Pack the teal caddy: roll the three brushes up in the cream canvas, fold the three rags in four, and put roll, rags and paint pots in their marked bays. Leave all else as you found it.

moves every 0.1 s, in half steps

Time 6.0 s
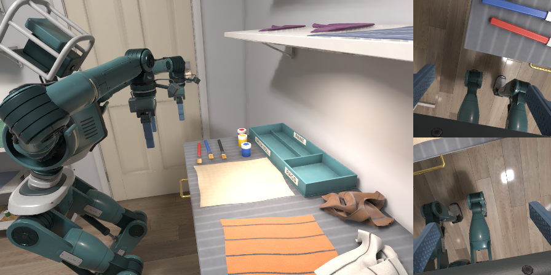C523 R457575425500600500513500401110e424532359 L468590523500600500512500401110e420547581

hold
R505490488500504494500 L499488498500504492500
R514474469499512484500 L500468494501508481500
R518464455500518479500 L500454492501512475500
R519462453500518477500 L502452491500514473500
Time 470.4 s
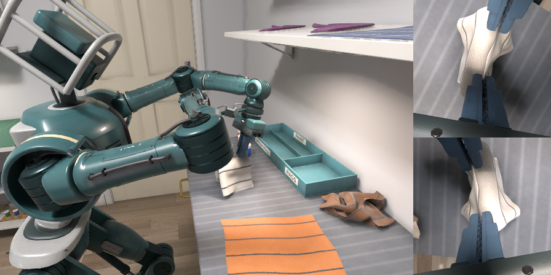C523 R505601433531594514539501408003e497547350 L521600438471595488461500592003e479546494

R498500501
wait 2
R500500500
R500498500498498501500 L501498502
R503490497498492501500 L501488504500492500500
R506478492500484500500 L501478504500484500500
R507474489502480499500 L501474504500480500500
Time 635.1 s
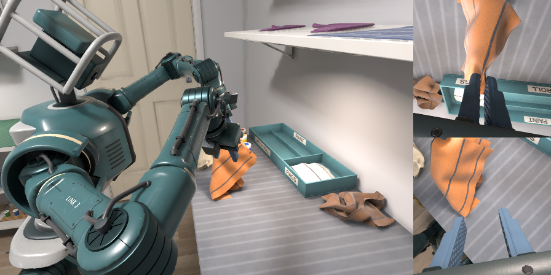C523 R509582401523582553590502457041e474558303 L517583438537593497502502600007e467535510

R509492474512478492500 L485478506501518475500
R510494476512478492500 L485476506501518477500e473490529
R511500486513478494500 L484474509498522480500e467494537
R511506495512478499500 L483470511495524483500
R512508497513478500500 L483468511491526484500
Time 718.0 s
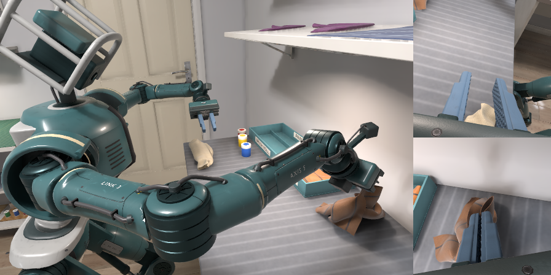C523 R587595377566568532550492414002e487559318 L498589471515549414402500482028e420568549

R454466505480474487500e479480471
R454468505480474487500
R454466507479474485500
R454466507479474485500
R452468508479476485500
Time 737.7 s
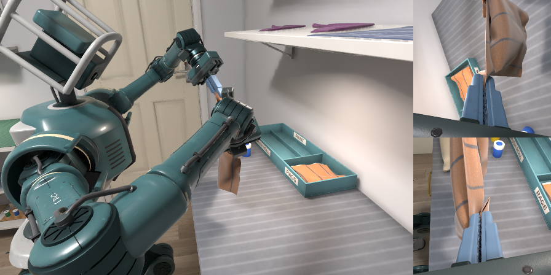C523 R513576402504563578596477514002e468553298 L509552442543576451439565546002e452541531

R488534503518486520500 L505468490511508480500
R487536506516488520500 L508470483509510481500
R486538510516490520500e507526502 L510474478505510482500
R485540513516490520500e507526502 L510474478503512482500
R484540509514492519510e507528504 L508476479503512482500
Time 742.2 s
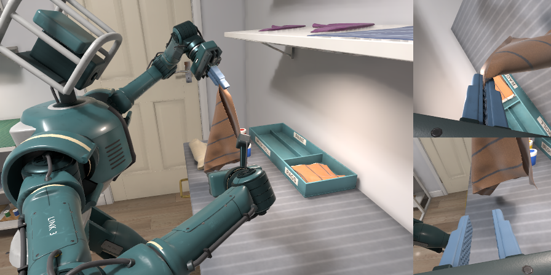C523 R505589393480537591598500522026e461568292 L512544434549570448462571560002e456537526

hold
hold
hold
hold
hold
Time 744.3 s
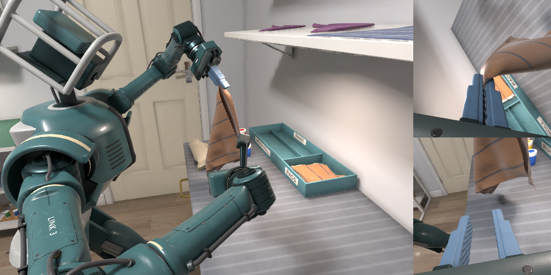C523 R505589393480537591598500522026e461568292 L512544434549570448462571560002e456537526

L499500498503506491500
L498500499508512483500
L498500499509514481500
L498500499511514480500
L498500499511514480500
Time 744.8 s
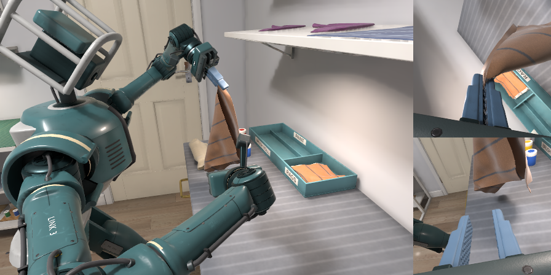C523 R505589393480537591598500522026e461568292 L511544433553567448478570568002e455538527

L496500499509514481500
L496500499509512481500
L498500499509512481500
hold
L500500500501502498500
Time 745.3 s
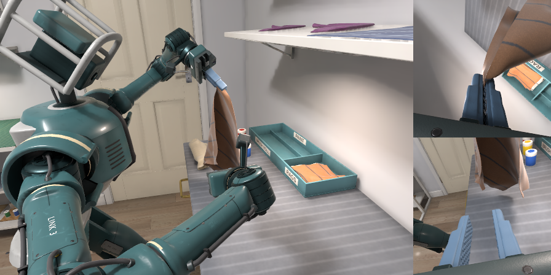C523 R505589393480537591598500522026e461568292 L511544433558562447497567574002e454540529

hold
hold
hold
hold
hold
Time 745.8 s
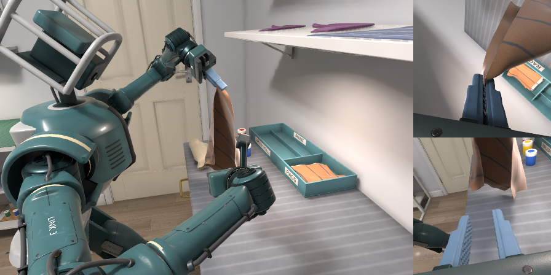C523 R505589393480537591598500522026e461568292 L511544433558562447497567574002e454539529

hold
hold
hold
hold
hold
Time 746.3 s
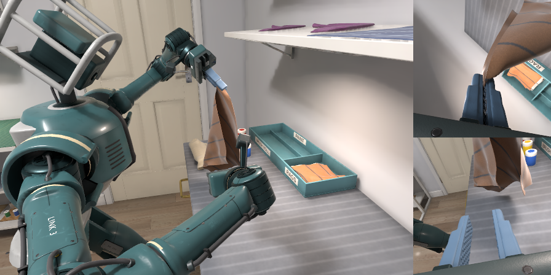C523 R505589393480537591598500522026e461568292 L511544433558562447497567574002e454539529

hold
hold
hold
hold
hold
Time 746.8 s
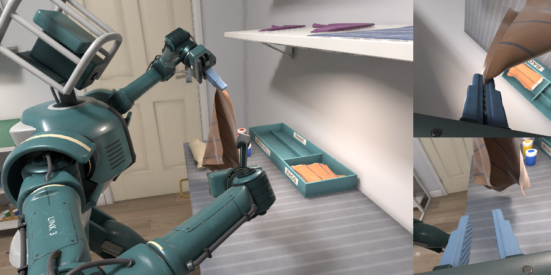C523 R505589393480537591598500522026e461568292 L511544433558562447497567574002e454539529

hold
hold
hold
hold
hold
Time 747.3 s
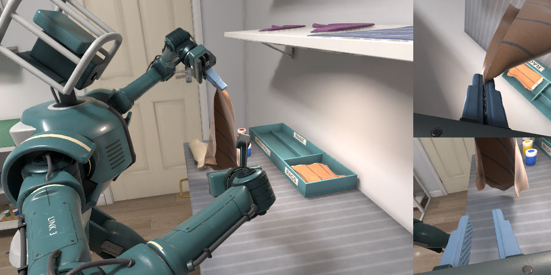C523 R505589393480537591598500522026e461568292 L511544433558562447497567574002e454539529

hold
hold
hold
hold
hold
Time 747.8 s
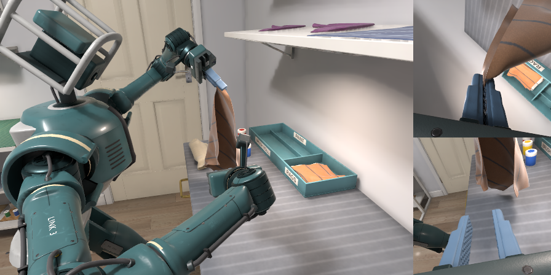C523 R505589393480537591598500522026e461568292 L511544433558562447497567574002e454539529

hold
hold
hold
hold
hold
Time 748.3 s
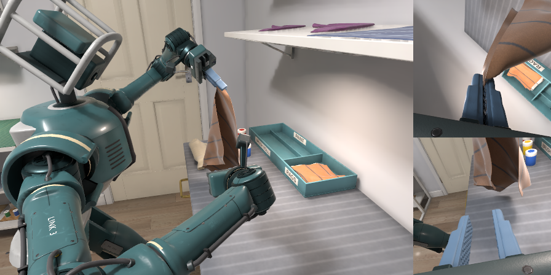C523 R505589393480537591598500522026e461568292 L511544433558562447497567574002e454539529

hold
hold
hold
hold
hold
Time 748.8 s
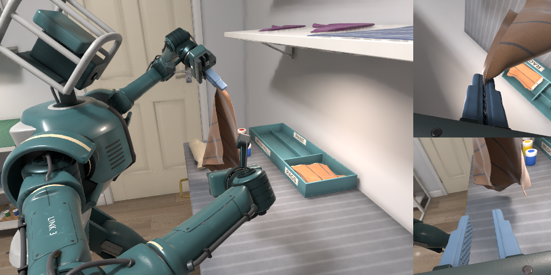C523 R505589393480537591598500522026e461568292 L511544433558562447497567574002e454539529

hold
hold
hold
hold
hold
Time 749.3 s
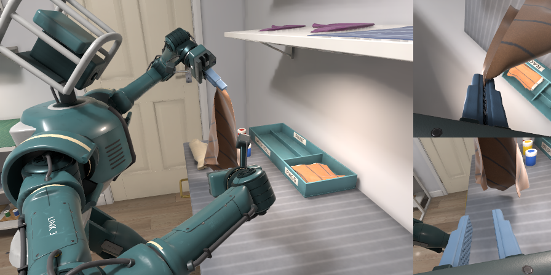C523 R505589393480537591598500522026e461568292 L511544433558562447497567574002e454539529

hold
hold
hold
hold
R496496507491506498500
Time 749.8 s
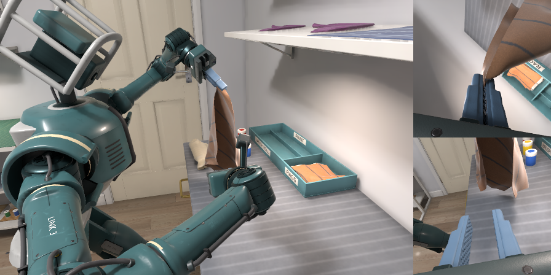C523 R505589394481538590598500521026e461568292 L511544433558562447497567574002e454539529

R491490513485512498500
R488488516482514497500
R490488515482514497500
R490488515482512497500
R490488515483512499500
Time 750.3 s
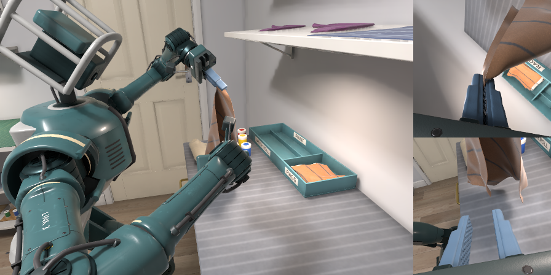C523 R502586398493553584600500509026e460563292 L511544433558562447497567574002e454539529

R492494509489508499500
R497498503
hold
hold
hold
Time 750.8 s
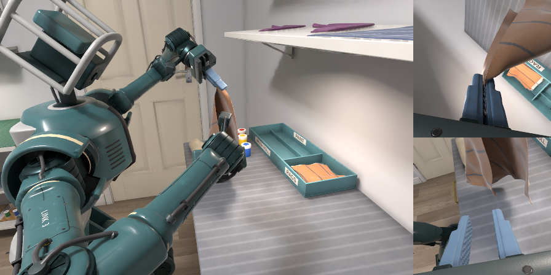C523 R502585399495556583600500506026e461562292 L511544433558562447497567574002e454539529

hold
hold
hold
hold
hold
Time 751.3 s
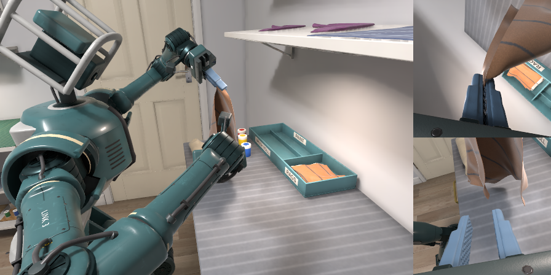C523 R502585399495556583600500506026e461562292 L511544433558562447497567574002e454539529

hold
hold
hold
hold
hold
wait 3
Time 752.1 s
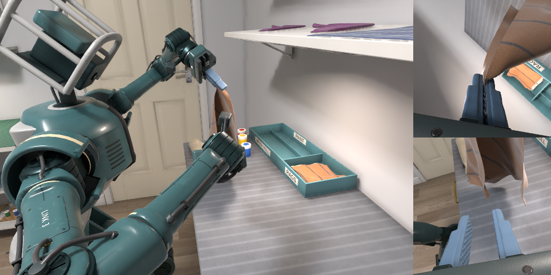C523 R502585399495556583600500506026e461562292 L511544433558562447497567574002e454539529

hold
hold
hold
hold
hold
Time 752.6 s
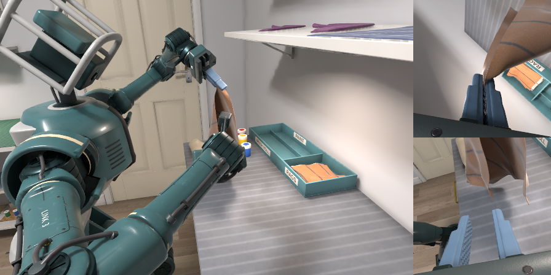C523 R502585399495556583600500506026e461562292 L511544433558562447497567574002e454539529

hold
hold
hold
hold
hold
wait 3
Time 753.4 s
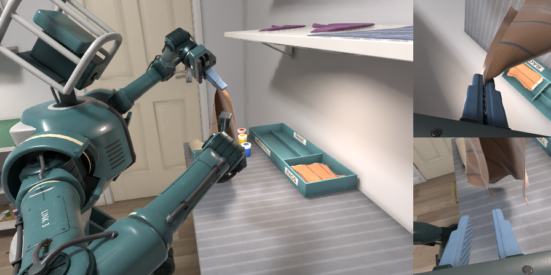C523 R502585399495556583600500506026e461562292 L511544433558562447497567574002e454539529

hold
hold
hold
hold
hold
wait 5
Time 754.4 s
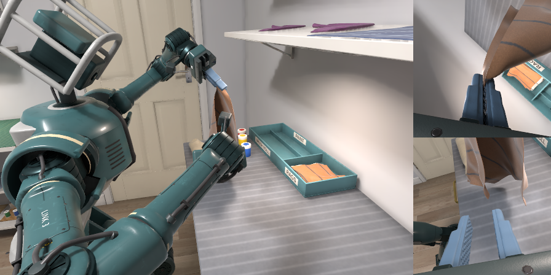C523 R502585399495556583600500506026e461562292 L511544433558562447497567574002e454539529

hold
hold
hold
hold
hold
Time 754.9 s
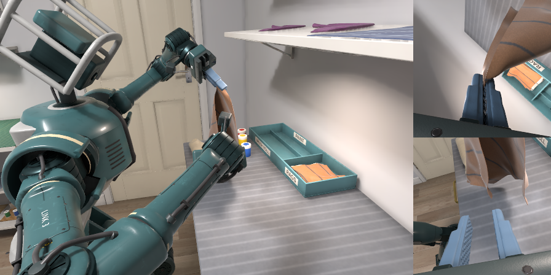C523 R502585399495556583600500506026e461562292 L511544433558562447497567574002e454539529

hold
hold
hold
hold
hold
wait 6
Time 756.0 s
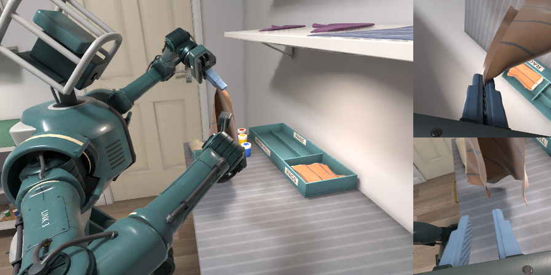C523 R502585399495556583600500506026e461562292 L511544433558562447497567574002e454539529

hold
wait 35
R501504512500496492500
R505508525500492485500
R505510532501492483500
R507510529501492481500
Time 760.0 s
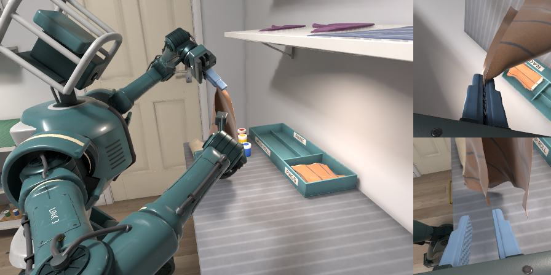C523 R503587404497556583599489511026e464562294 L511544433558562447497567574002e454539529

R505508530501492481500
R505508530501494481500e519494513
R504510526501496489500e516490512
R500512521e517498514
R499514519500500500500
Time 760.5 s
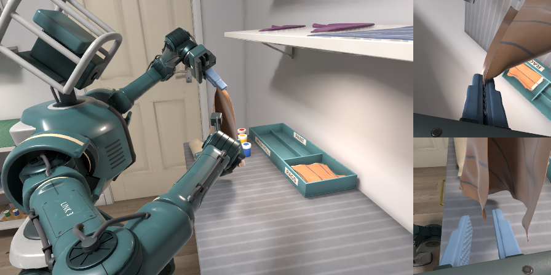C523 R503590411499556583596479516026e470561298 L511544433558562447497567574002e454539529

R500514521
R500514521
R501514516
R501508510
hold
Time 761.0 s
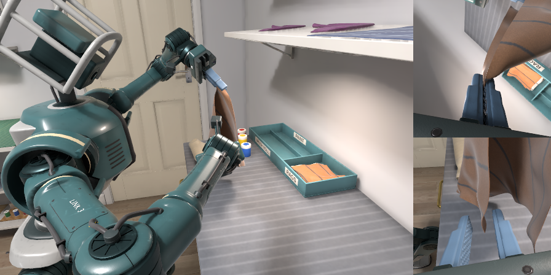C523 R504593415499556583596479516026e473562301 L511544433558562447497567574002e454539529

hold
hold
R499500502500500500488
R499502504500500500474
hold
hold
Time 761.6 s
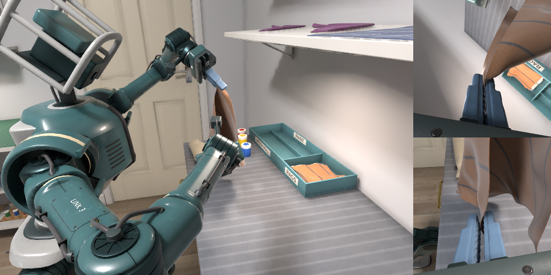C523 R503593416499556583596479516003e474562302 L511544433558562447497567574002e454539529

hold
hold
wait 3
R508488491496502501500 L500500506499486502500
R514478485492504502500 L501502510495472506500
R518474482491502505500 L499502511495466506500
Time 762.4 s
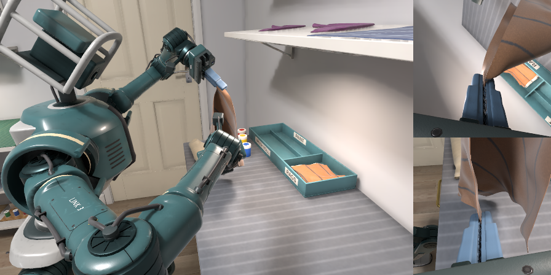C523 R505591414500558581597480515002e473560301 L511544434562562452488568572002e454538528

R518474482491502505500 L500504513495466506500e493474490
R518474482490504503500e499480502 L500504513494466508500e494472487
R518474482492504502500e499478502 L499502511494466508500
R518474482493502504500 L499502511496466507500
R518476484490502503500 L500504513496466507500
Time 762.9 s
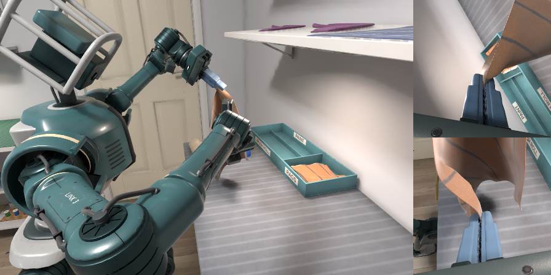C523 R510584409500565576598485514002e473556302 L511545438571565471461570561002e453531525

R519476488490500495500 L498506515493468506500
R521474492489498484500 L498506515492470502500
R521474492489498478500 L498508515494470502500
R521474492489496478500 L498508515494468502500
R522476491487496479500 L498508515494468502500
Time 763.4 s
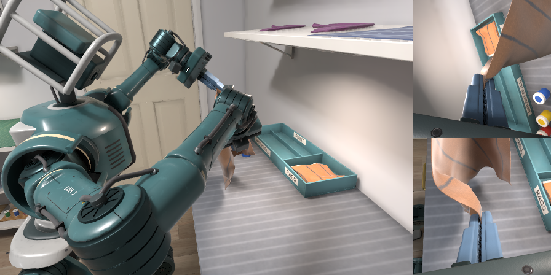C523 R516577406508572569595473518002e474551304 L510547442575565490444571542002e454527521

R522476491487496479500 L498508515494470502500
R522474491489496478500 L498508515494470502500e500482485
R522474491489496478500 L496508516494470502500e499482484
R522474491489498478500 L496508516495470504500e503484482
R522474496489498478500 L498508515492470502500
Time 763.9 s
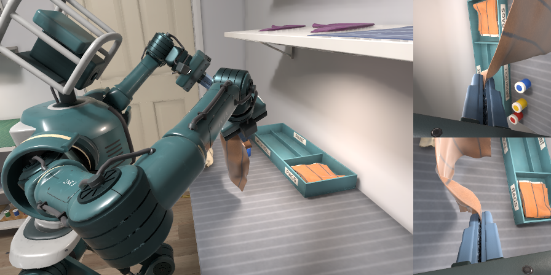C523 R522569404520576562587457524002e475546306 L509549446574567508433572520002e454522516

R521474500491498478500 L497508520494468500500
R520474504493500475500 L499510523493466498500
R519472507494502473500e495478504 L499512523493466498500
R517472508496504472500 L497512524495466497500
R518472505496504474500 L497510524495466497500
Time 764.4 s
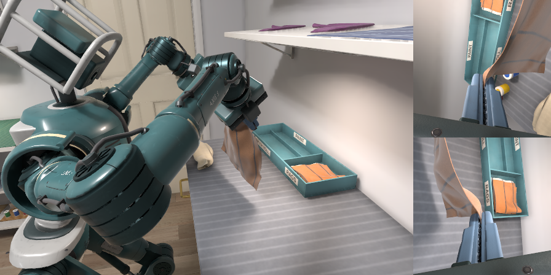C523 R527563405537574557576441528002e475541308 L509552452571566525432573496002e456520512

R518472505495502475500 L498510521493466498500e495480483
R519474507495502475500 L497512524493466498500e484470480
R522476510496502474500 L501512525494468495500e484470480
R546498520504502472500 L531522528502480487500e492484488
R567522530510502472500 L562530534508494479500e506504498
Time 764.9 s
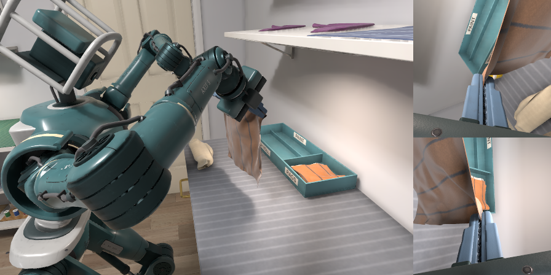C523 R533556407555564553560425529002e476539311 L510555459563565542441576473002e453514508

R560526528511500480500 L559526529509500481500
R541516519506500486500 L541516519506500486500
R531510514505500488500 L529510514507502488500
R529510512505500490500 L527510513505502490500
R519508507 L517508509503500495500
